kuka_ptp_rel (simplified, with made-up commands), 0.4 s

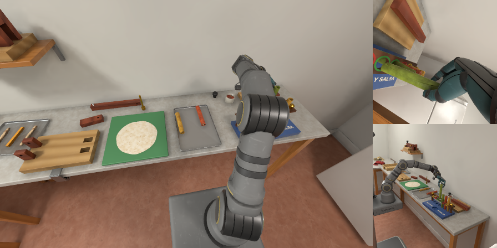R joints 20 28 0 77 -64 67 26, 470 -329 223, -57 -58 -58, 73 -68 -5, 11, tips 13 23 105, 13 55 106, 6 37 57. Torso joints 522. Base. Head -10 50. Camera 16 145 630, 63 -11 -77, -17 -99 0

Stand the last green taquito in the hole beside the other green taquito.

PTP_REL {A1 -0.80, A2 1.27, A3 -1.34, A4 5.76, A5 -2.88, A6 -4.21, A7 8.57}
GRIP(0.0)
